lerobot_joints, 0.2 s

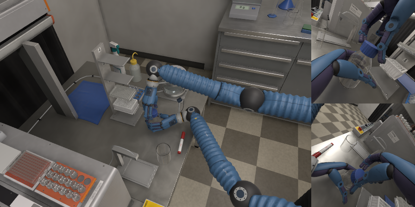R joints 85 9 -26 33 66 -99 -76, 1012 -176 140, 0 0 -100, -2 100 0, 69, tips 15 -2 143, 24 82 142, 6 82 142, -9 31 70. L joints 74 -13 -71 43 -23 -81 172, 1041 -197 58, 95 -15 -26, -15 -99 0, 57, tips 15 -4 145, 22 -82 141, 6 -69 143, -10 -85 138. Torso joints 227. Camera 644 476 1016, 32 -60 -74, -92 -39 -8
{"right_j1.pos": 85.2, "right_j2.pos": 8.6, "right_j3.pos": -26.0, "right_j4.pos": 33.3, "right_j5.pos": 65.8, "right_j6.pos": -99.0, "right_j7.pos": -76.4, "right_grip.pos": 59, "right_thumb_x.pos": 14.9, "right_thumb_y.pos": -1.5, "right_thumb_z.pos": 142.5, "right_index_x.pos": 23.6, "right_index_y.pos": 82.2, "right_index_z.pos": 142.3, "right_middle_x.pos": 6.3, "right_middle_y.pos": 82.1, "right_middle_z.pos": 141.9, "right_ring_x.pos": -8.6, "right_ring_y.pos": 31.2, "right_ring_z.pos": 70.0, "left_j1.pos": 73.6, "left_j2.pos": -12.7, "left_j3.pos": -71.3, "left_j4.pos": 43.1, "left_j5.pos": -23.0, "left_j6.pos": -81.1, "left_j7.pos": 172.0, "left_grip.pos": 49, "left_thumb_x.pos": 15.3, "left_thumb_y.pos": -3.8, "left_thumb_z.pos": 145.4, "left_index_x.pos": 22.4, "left_index_y.pos": -81.7, "left_index_z.pos": 141.3, "left_middle_x.pos": 6.0, "left_middle_y.pos": -69.2, "left_middle_z.pos": 142.8, "left_ring_x.pos": -10.5, "left_ring_y.pos": -84.5, "left_ring_z.pos": 137.7, "t1.pos": 227.5}

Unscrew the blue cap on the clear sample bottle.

{"right_j1.pos": 80.9, "right_j2.pos": 10.6, "right_j3.pos": -25.0, "right_j4.pos": 43.0, "right_j5.pos": 63.1, "right_j6.pos": -94.1, "right_j7.pos": -61.9, "right_grip.pos": 56, "right_thumb_x.pos": 14.9, "right_thumb_y.pos": 0.6, "right_thumb_z.pos": 142.4, "right_index_x.pos": 23.5, "right_index_y.pos": 82.7, "right_index_z.pos": 142.0, "right_middle_x.pos": 6.2, "right_middle_y.pos": 81.9, "right_middle_z.pos": 141.8, "right_ring_x.pos": -8.6, "right_ring_y.pos": 31.7, "right_ring_z.pos": 69.6, "left_j1.pos": 73.6, "left_j2.pos": -12.8, "left_j3.pos": -71.2, "left_j4.pos": 43.0, "left_j5.pos": -23.0, "left_j6.pos": -81.0, "left_j7.pos": 172.1, "left_grip.pos": 36, "left_thumb_x.pos": 16.0, "left_thumb_y.pos": -26.6, "left_thumb_z.pos": 146.8, "left_index_x.pos": 22.0, "left_index_y.pos": -70.1, "left_index_z.pos": 140.8, "left_middle_x.pos": 5.8, "left_middle_y.pos": -49.5, "left_middle_z.pos": 135.6, "left_ring_x.pos": -10.5, "left_ring_y.pos": -81.5, "left_ring_z.pos": 137.5, "t1.pos": 227.3}
